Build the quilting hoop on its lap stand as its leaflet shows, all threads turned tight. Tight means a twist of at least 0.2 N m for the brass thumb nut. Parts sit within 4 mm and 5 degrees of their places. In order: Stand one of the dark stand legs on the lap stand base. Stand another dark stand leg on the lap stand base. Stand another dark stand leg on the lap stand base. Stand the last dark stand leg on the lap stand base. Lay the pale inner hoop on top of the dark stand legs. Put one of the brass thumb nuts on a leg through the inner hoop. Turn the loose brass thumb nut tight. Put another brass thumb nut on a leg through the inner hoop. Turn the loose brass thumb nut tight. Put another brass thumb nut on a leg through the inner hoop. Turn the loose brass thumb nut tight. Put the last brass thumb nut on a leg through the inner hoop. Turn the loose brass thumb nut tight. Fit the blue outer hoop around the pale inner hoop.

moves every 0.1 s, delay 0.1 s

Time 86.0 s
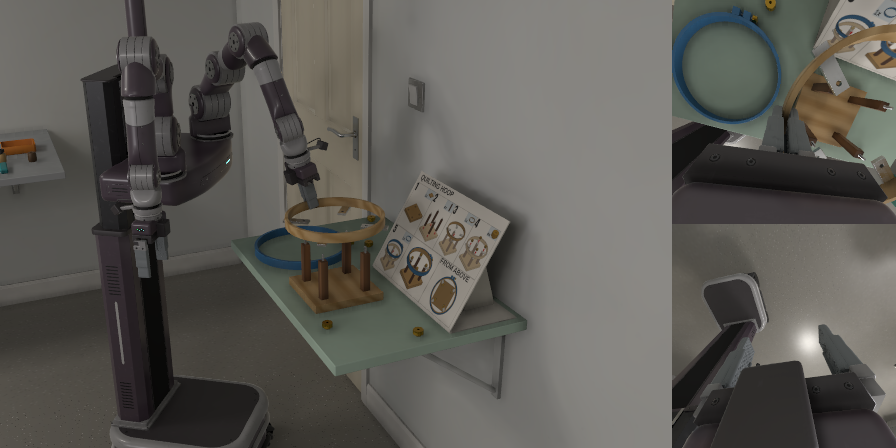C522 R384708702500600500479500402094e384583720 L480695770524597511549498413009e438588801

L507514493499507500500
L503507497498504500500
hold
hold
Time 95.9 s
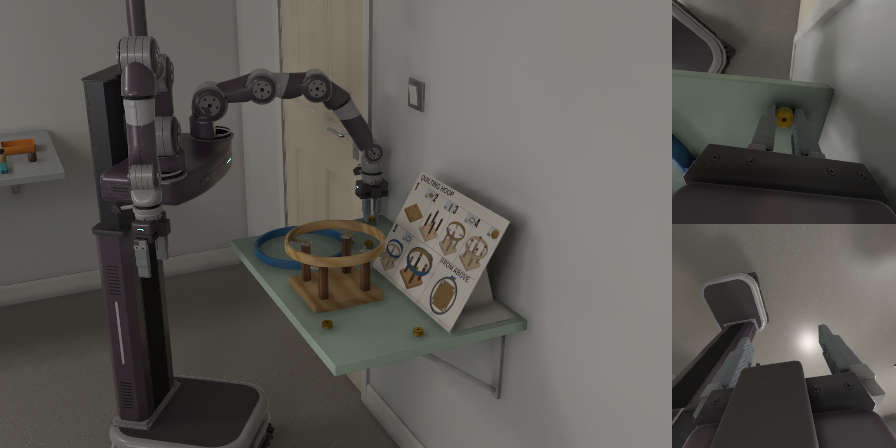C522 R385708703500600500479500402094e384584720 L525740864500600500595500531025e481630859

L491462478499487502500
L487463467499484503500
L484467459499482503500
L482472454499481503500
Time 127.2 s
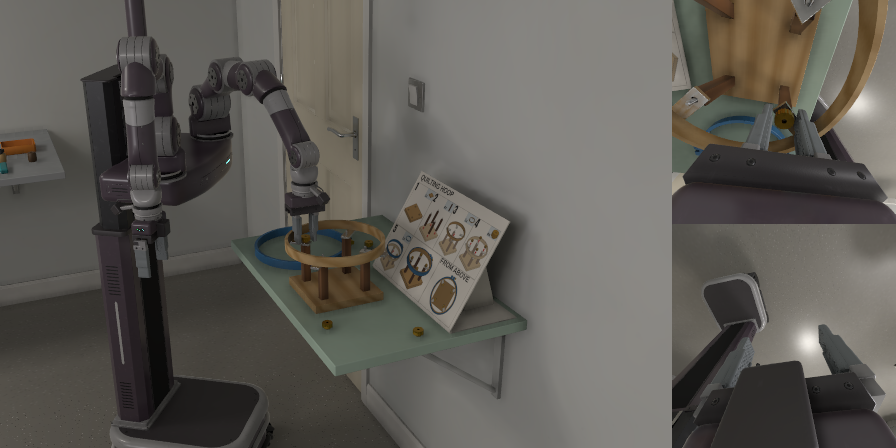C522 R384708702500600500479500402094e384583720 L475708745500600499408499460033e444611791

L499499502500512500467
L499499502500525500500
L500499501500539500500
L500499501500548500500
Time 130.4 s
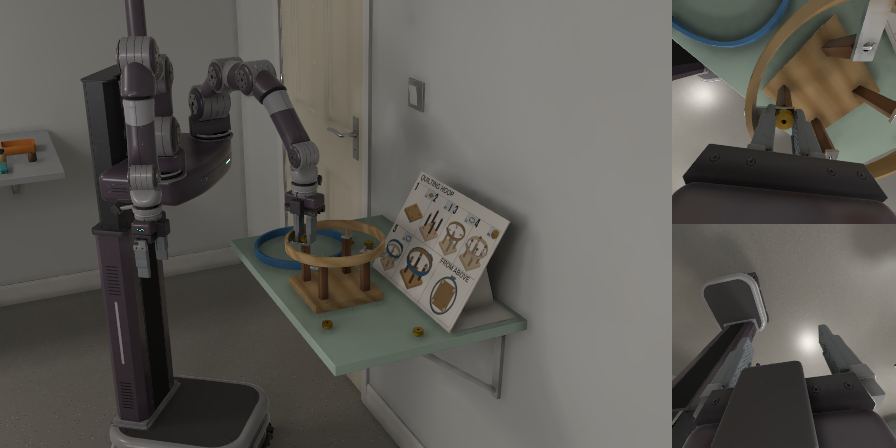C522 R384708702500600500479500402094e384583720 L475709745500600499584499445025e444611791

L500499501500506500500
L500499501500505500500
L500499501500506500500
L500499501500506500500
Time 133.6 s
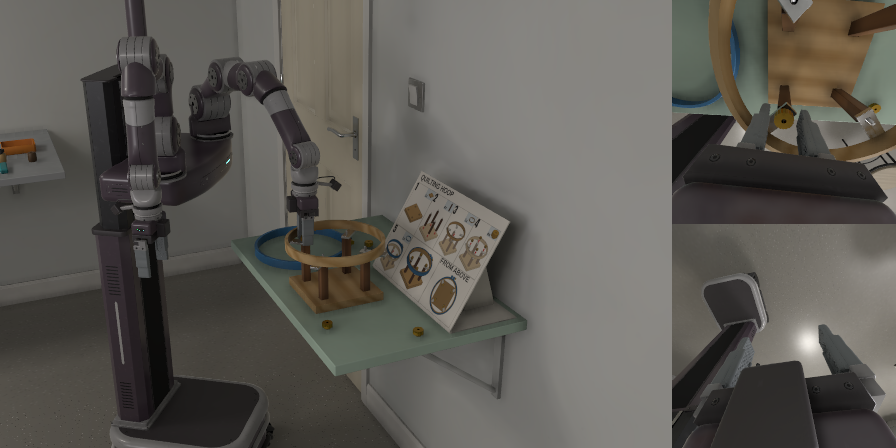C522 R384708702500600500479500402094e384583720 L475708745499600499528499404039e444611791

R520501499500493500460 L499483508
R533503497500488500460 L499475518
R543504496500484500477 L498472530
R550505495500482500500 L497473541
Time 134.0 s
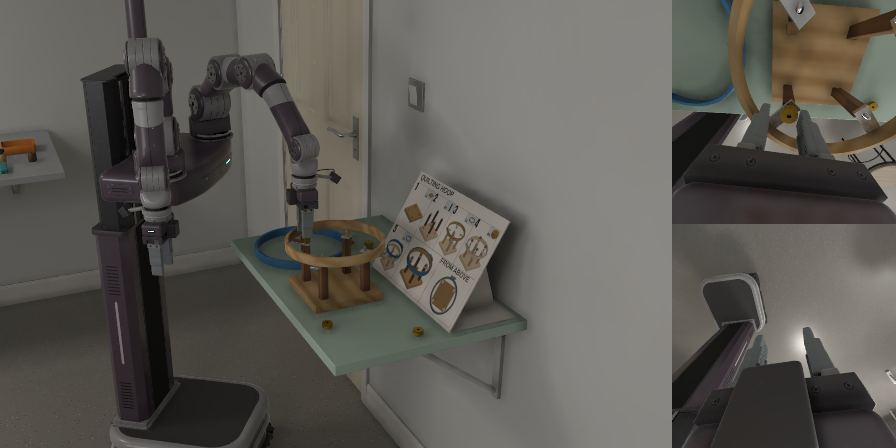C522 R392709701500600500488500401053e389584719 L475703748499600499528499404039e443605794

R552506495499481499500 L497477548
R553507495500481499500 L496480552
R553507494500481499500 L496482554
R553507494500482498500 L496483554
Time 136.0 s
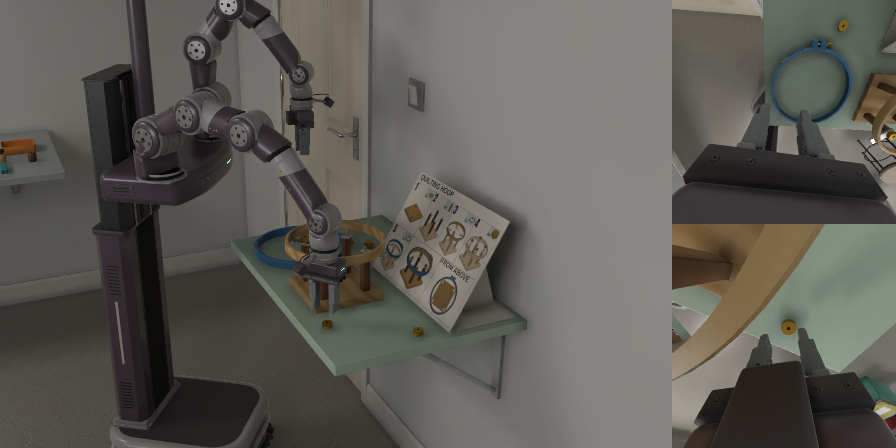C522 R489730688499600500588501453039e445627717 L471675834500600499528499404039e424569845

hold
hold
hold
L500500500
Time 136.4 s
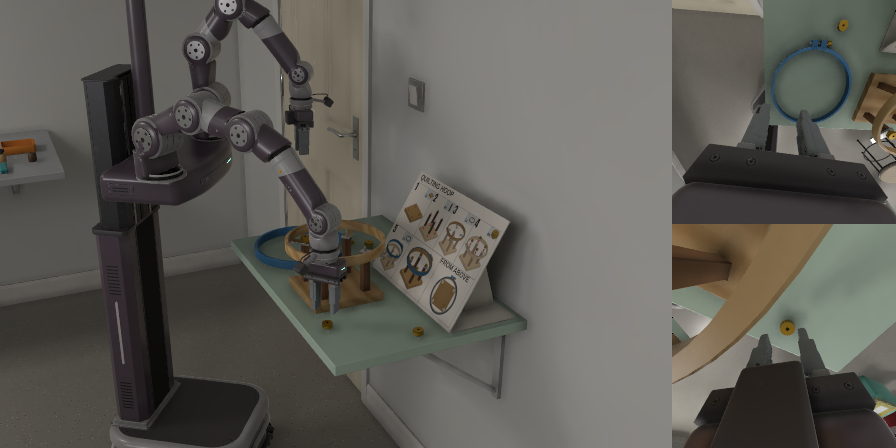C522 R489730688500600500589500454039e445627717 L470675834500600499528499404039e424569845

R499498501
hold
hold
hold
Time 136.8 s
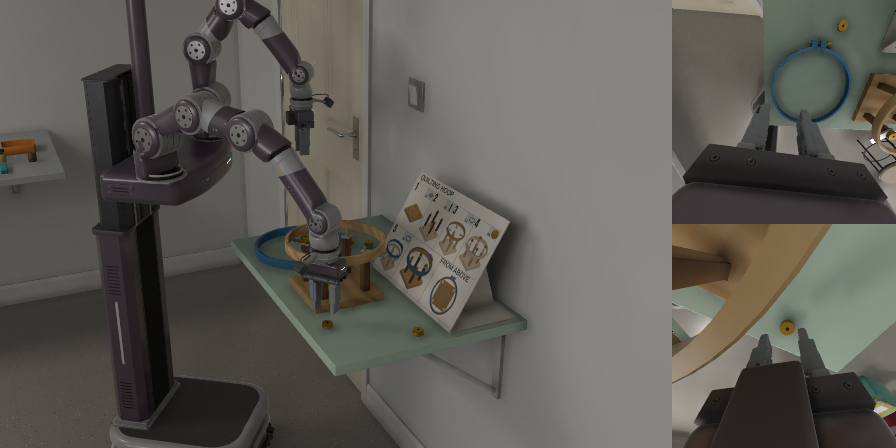C522 R489730688500600500589500454039e445627717 L471675834500600499528499404039e424569845

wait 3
R501507499
R502515498
R501519498501500501500
R501518499
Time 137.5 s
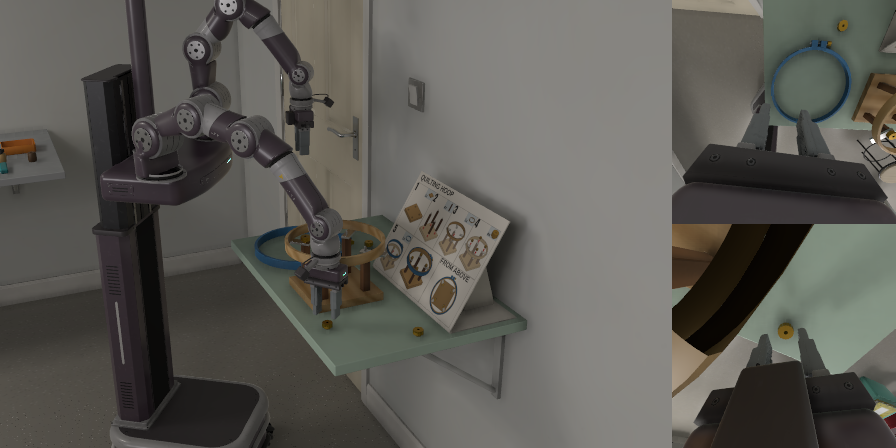C522 R490734688500600500589500454039e446630717 L471675834500600499528499404039e424569845

R500515500
R499511500
R499505500
hold
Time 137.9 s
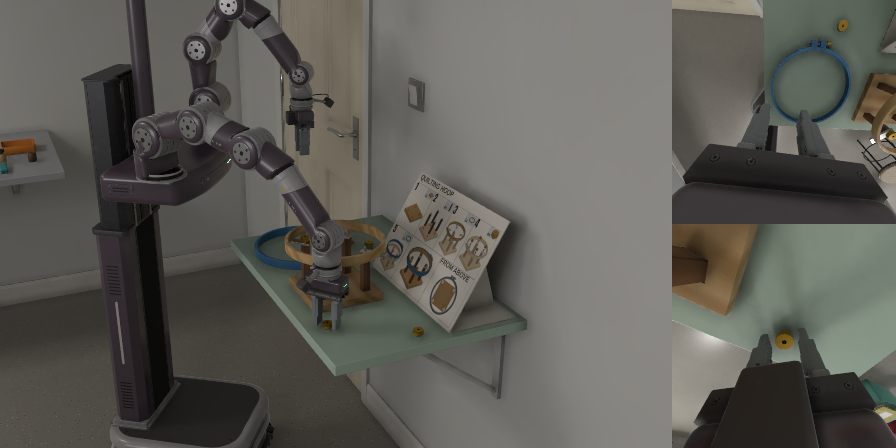C522 R490740687499600501589501454039e447637716 L471675834500600499528499404039e424569845

R499500501
R499500501499500500461
hold
R500498501500500499500
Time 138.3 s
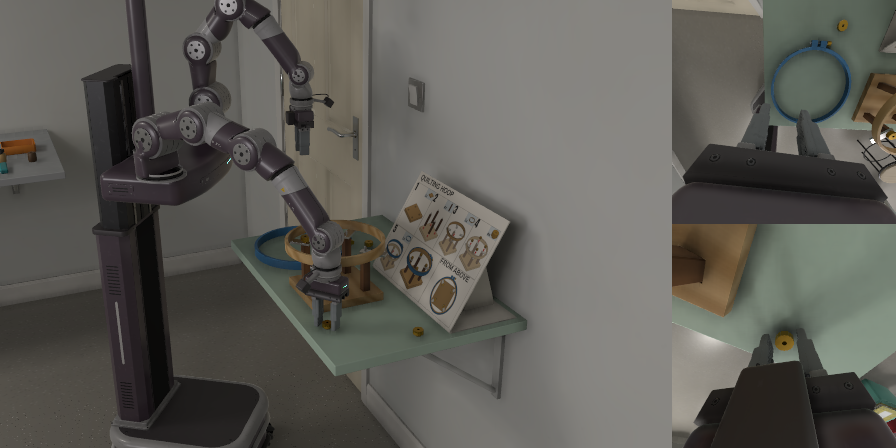C522 R490741687499600500589501454025e447638716 L471675834500600499528499404039e424569845

hold
hold
hold
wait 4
R498489501
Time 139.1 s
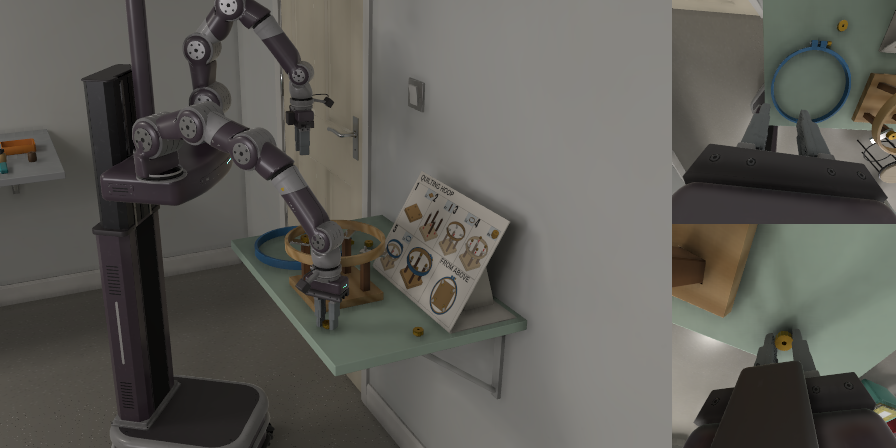C522 R490741687500600500589500454025e447637716 L471675834500600499528499404039e424569845

R498478502500498500500
R498463503502494499500
R498452505503490499500
R496444507504486498500
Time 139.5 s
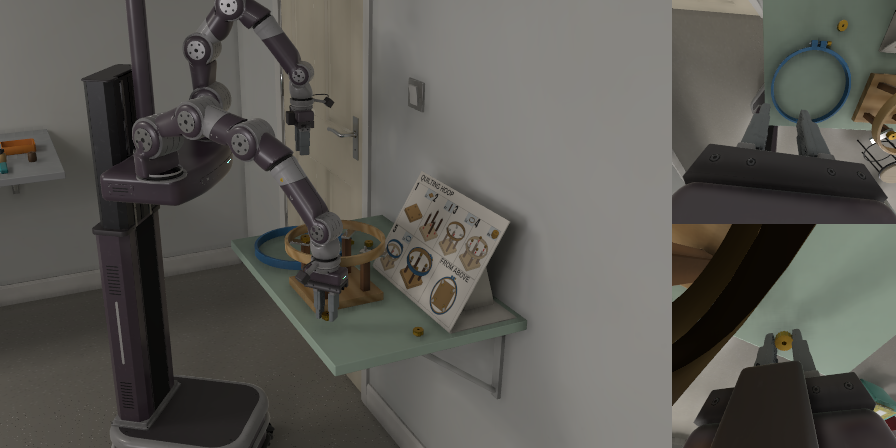C522 R490733688501600501590500457025e446630716 L471675834500600499528499404039e424569845

R494443511504483498500
R493445516503483498500
R492448523501483499500
R492456532500483500500
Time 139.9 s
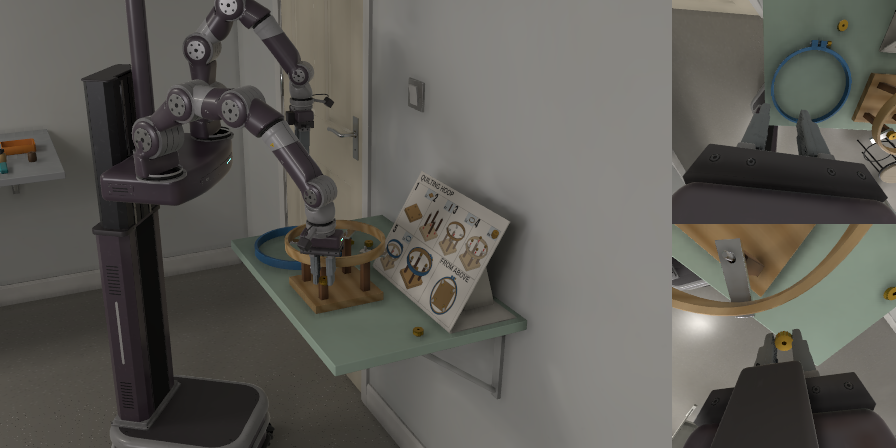C522 R487708693503600506598498480025e439606721 L471675834500600499528499404039e424569845

R494466540498483500500 L499499501500500500500
R497484545497483501500
R499499546496484502500
R500510536497488502500
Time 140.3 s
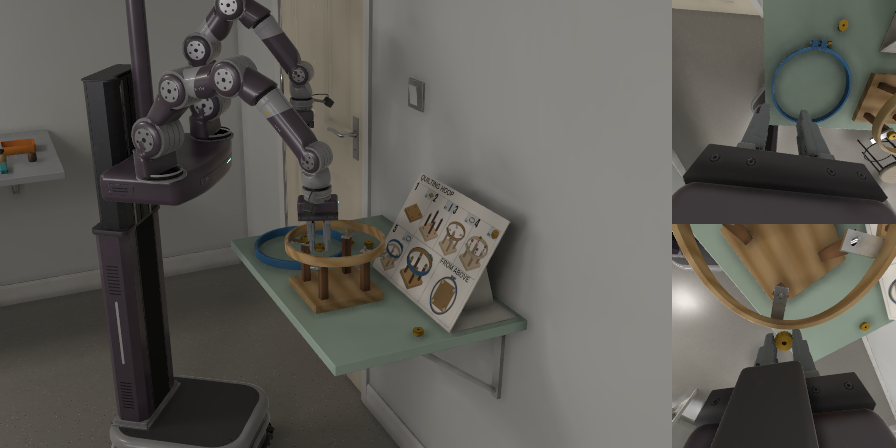C522 R486697707502600503600498502025e437596730 L470675834500600499528499404039e424569845

R500512523498492501500
R499509511
hold
hold
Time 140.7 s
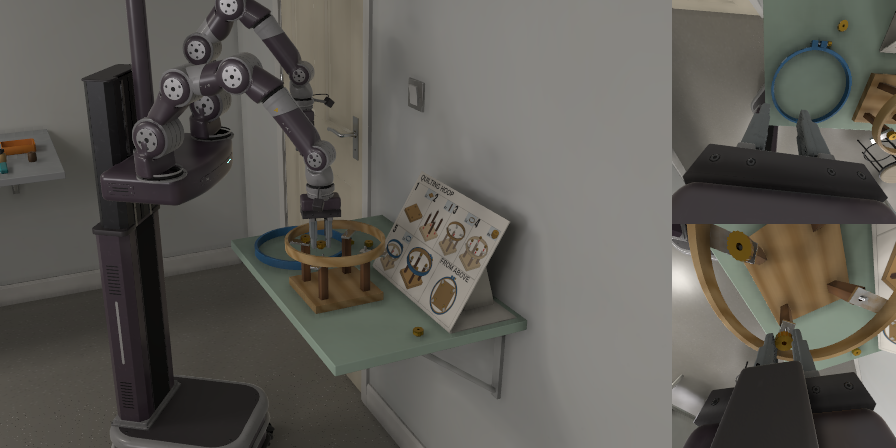C522 R486701718500600499599500515025e439597736 L471675834499600499528499404039e424569845

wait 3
R499499500
hold
hold
R499500500
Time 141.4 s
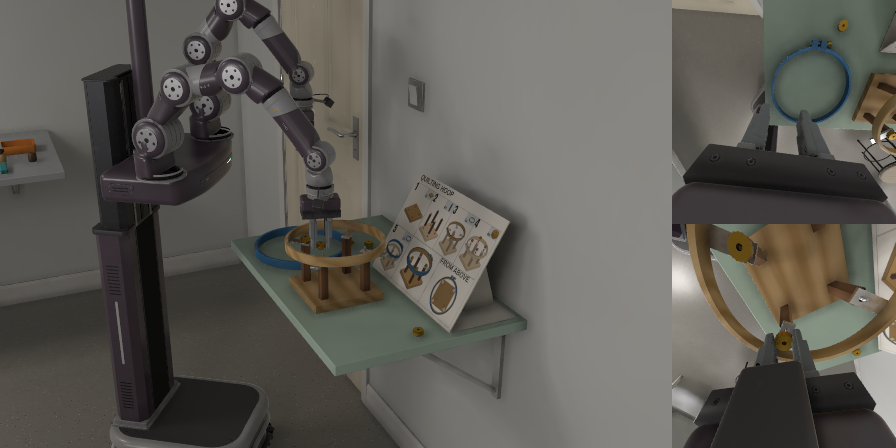C522 R486702718500600500599500514025e439597736 L471675834500600499528499404039e424569845

R501502499
R502503499
R502504498
R501504498
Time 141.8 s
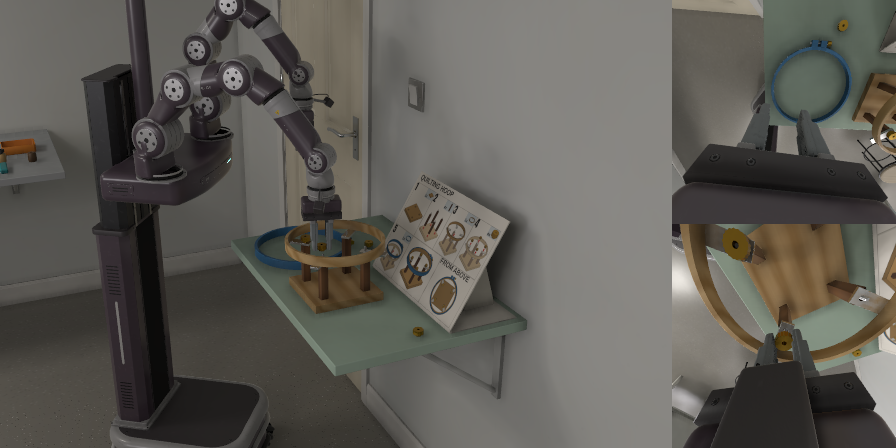C522 R487703717500600500599500514025e440598736 L471675834500600499528499404039e424569845

R500504499
R500504500
R499505501
R499505501
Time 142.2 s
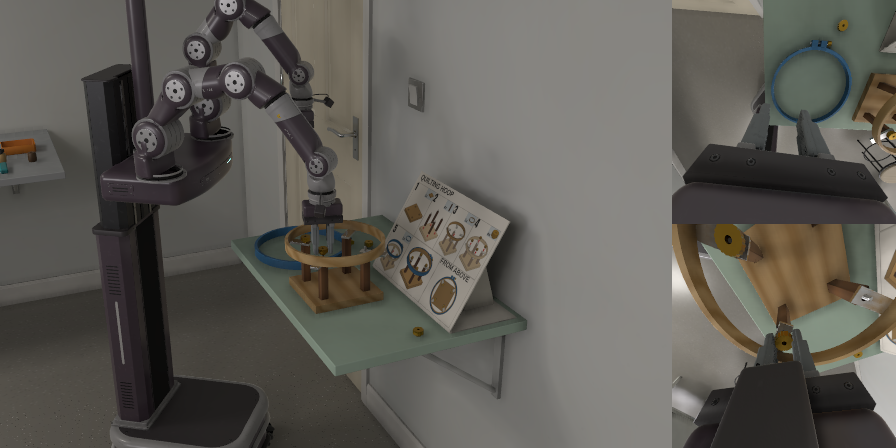C522 R488705717500600500599500514025e441600735 L470675834500600499528499404039e424569845

R498506501
R499499500
hold
hold
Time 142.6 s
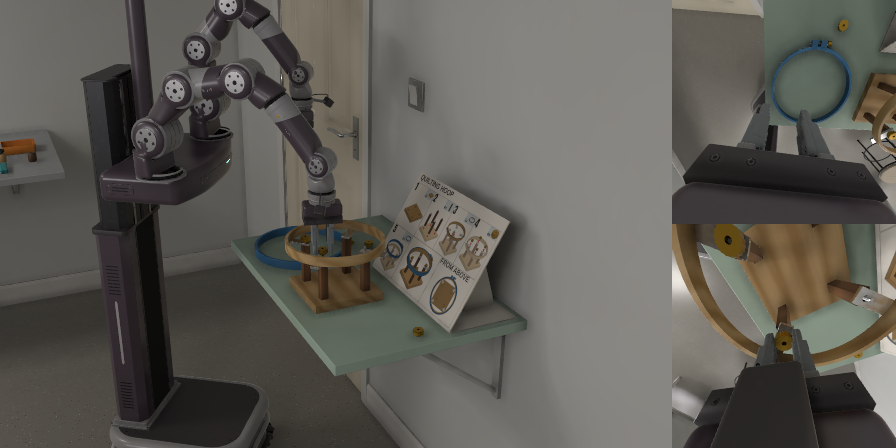C522 R488705717500600500599500514025e441600735 L471675834500600499528499404039e424569845

hold
R498499501
hold
hold
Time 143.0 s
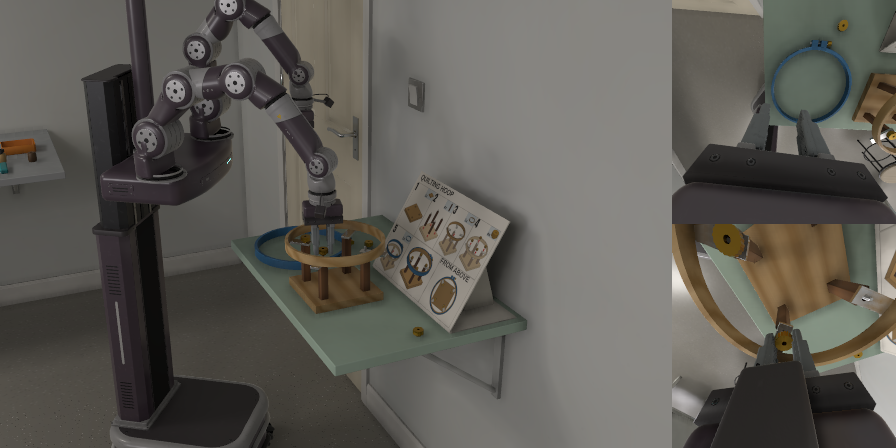C522 R488705717500600500599500514025e441600735 L470675834500600499528499404039e424569845

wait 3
R498498501
R498497501
R499497500
R499497500
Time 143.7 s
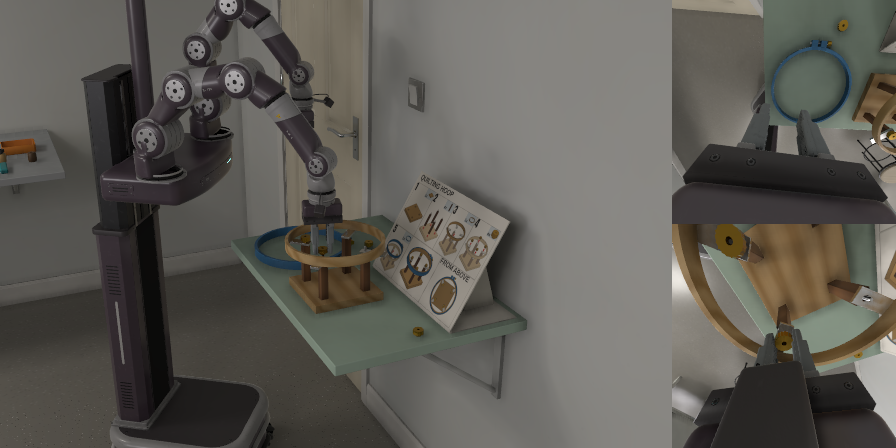C522 R487705717500600500599500514025e441599736 L471675834500600499528499404039e424569845

R499499501
R499502501
R499505501
R499505500
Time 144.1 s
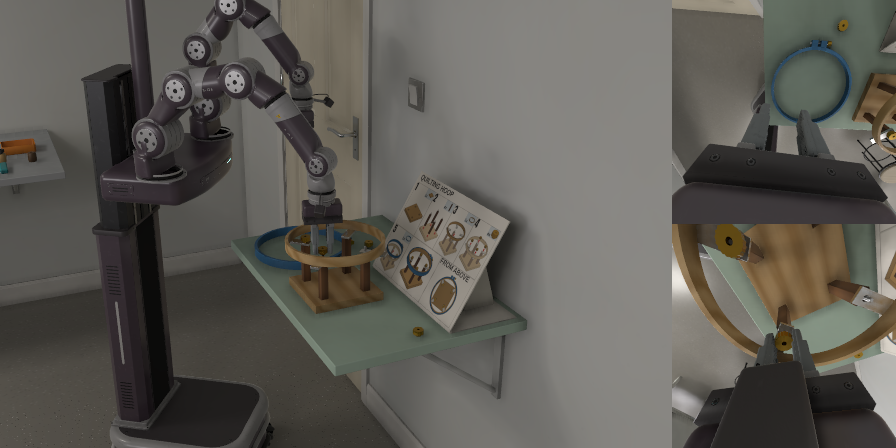C522 R487705717500600500599500514025e441600736 L471675834500600499528499404039e424569845

R499505500
R499505500
R499504500
hold
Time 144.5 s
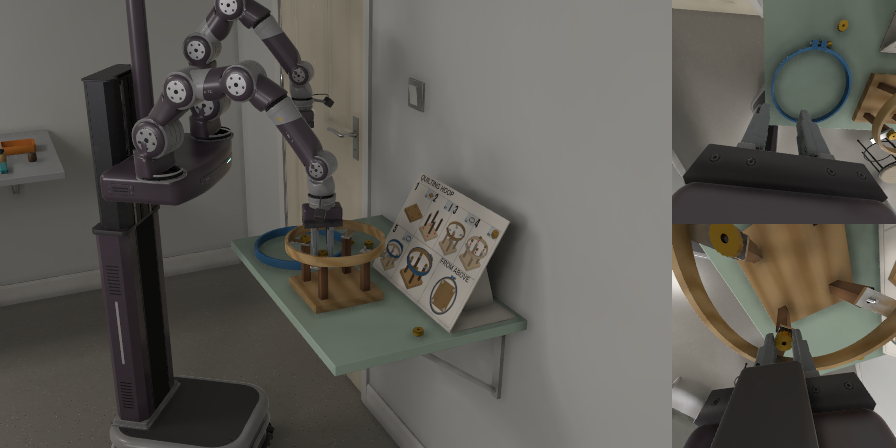C522 R487707717500600500599500514025e441601735 L470675834500600499528499404039e424569845

R499499500
hold
hold
hold
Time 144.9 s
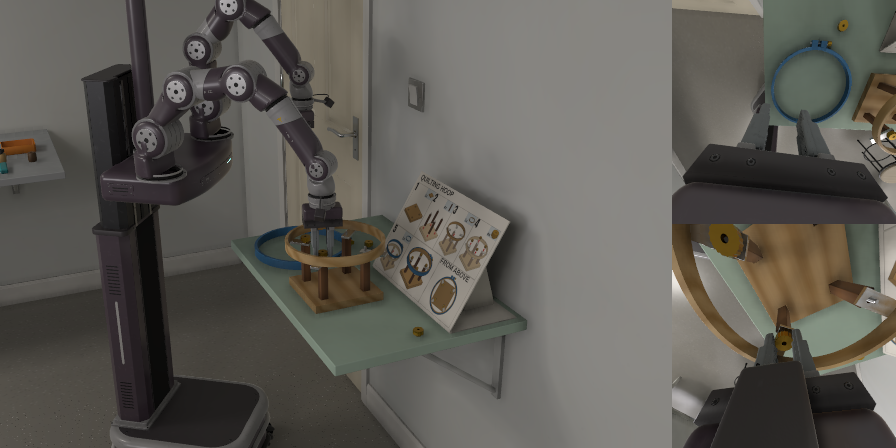C522 R488707717500600500599500514025e441601735 L471675834499600499528499404039e424569845

hold
hold
R499499500499511500500
R499499501499525500500
R499499501500540500500
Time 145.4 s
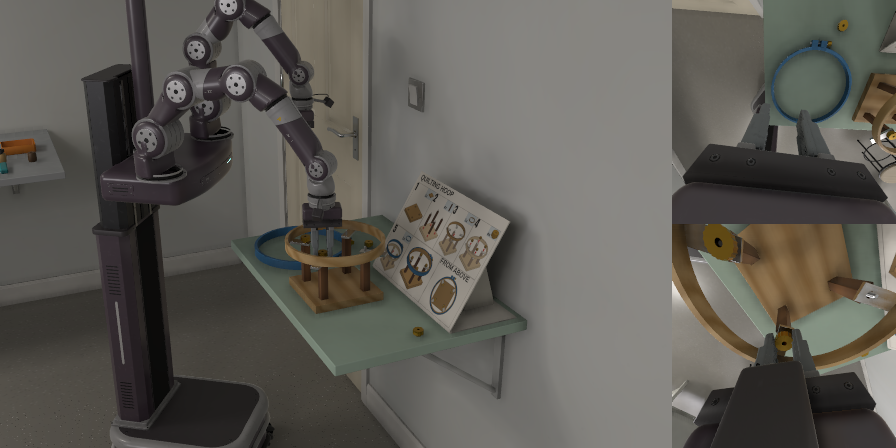C522 R487707717500600499600500504025e441601735 L471675834500600499528499404039e424569845

R499499500500551500500
R499499500500556500500
R500499500500558500500
R500499500500558500500
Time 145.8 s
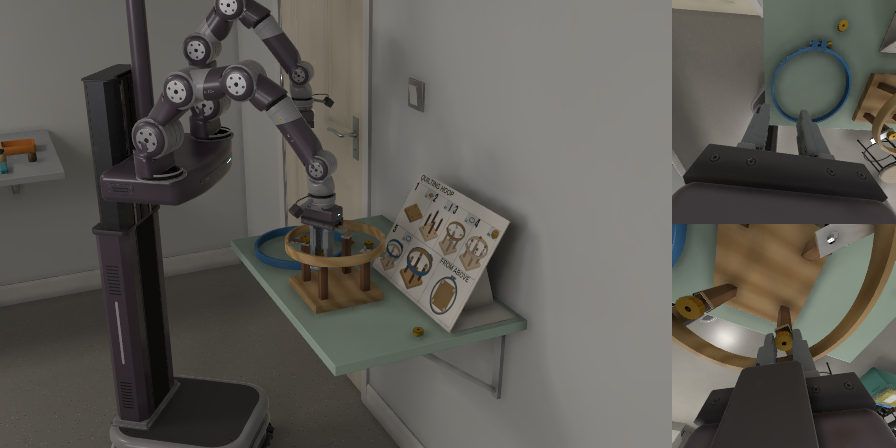C522 R487707717500600499570500429025e442601735 L471675834500600499528499404039e424569845

R500499500500558500500
R500499500500558499500
R500499500499558499500
R499499500499558500500
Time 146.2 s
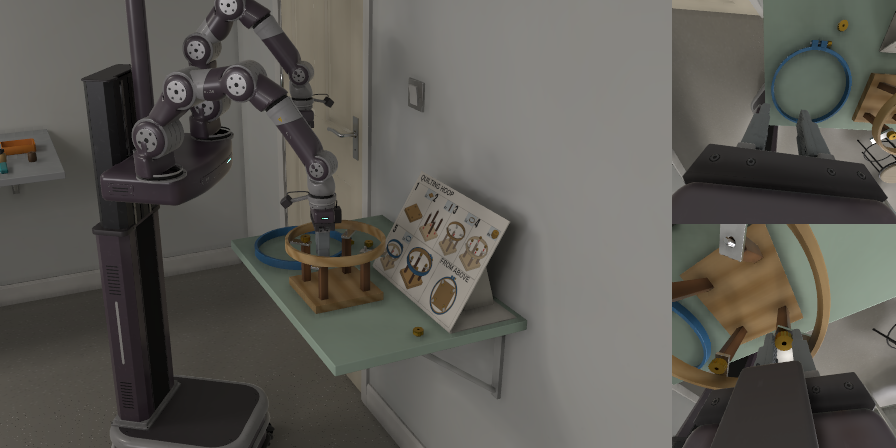C522 R487707717500600500505500400025e442601735 L471675834500600499528499404039e424569845

R499499500500558500500
R499499499500558500500
R499499499500558500500
R499499500499558500500
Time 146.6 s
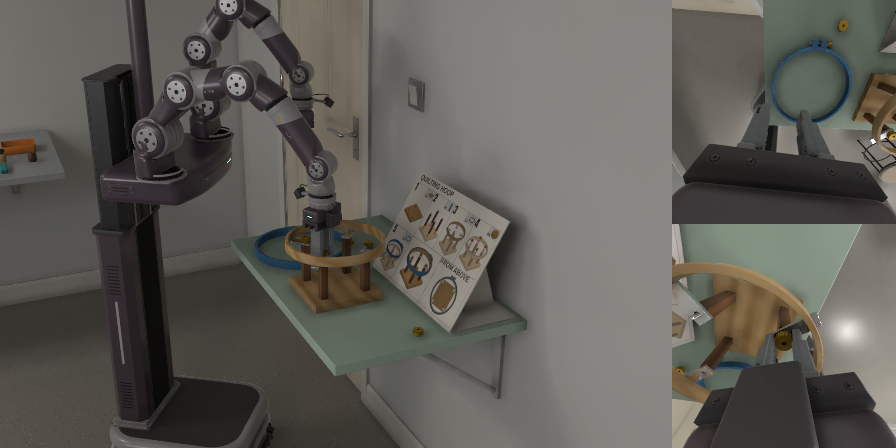C522 R488707717500600500429500430025e442601735 L471675834500600499528499404039e424569845

R499500500499558500500
R499500500499558500500
R499500500500558500500
R499500500500558500500
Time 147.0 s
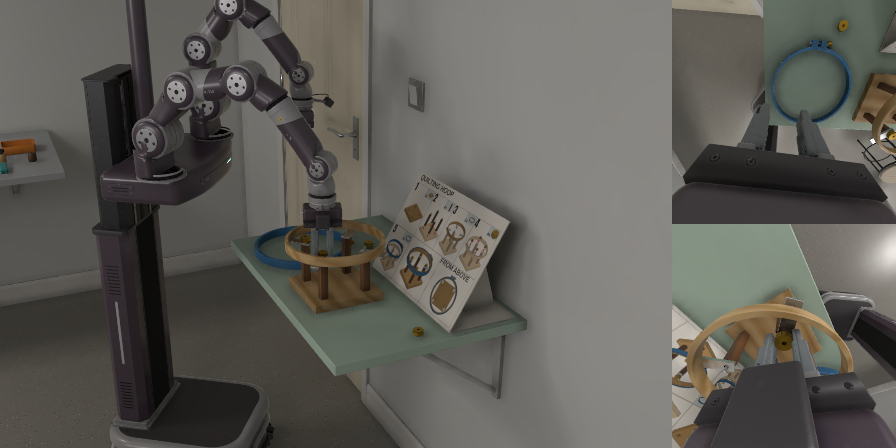C522 R488707717500600499400500505025e442601735 L471675834500600499528499404039e424569845

R499500500499558500500
R499500500499558500500
R499500500499558499500
R499500500499558499500
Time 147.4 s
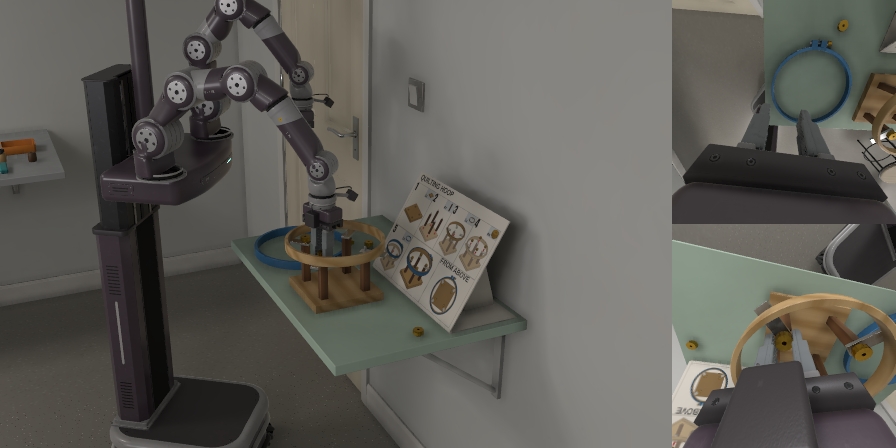C522 R488707717499600500437500578025e442601735 L471675834500600499528499404039e424569845

R499500500499556499500
R499500500500546500500
R499500500500532500510
R499500500499508500508
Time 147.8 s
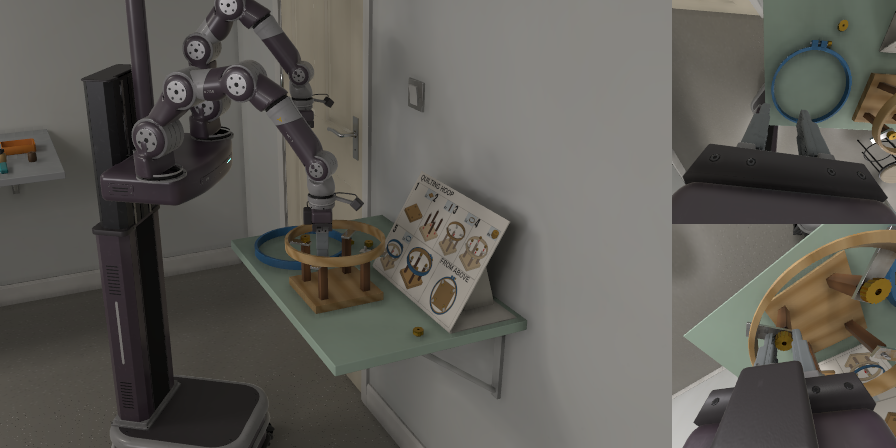C522 R487707717500600500504500600025e442601735 L471675834500600499528499404039e424569845

R499499500499483500500
R499498500500461500500
R499498500500448500500
R499499500500443500500
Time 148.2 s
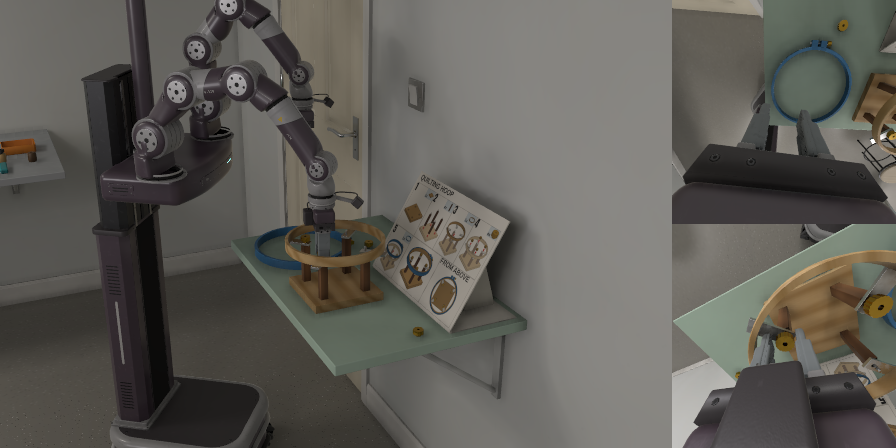C522 R487707717500600499473501596033e442601735 L471675834500600499528499404039e424569845

R499499501500442500500
R499499501500442500500
R500499500501442500500
R500499500501442500500
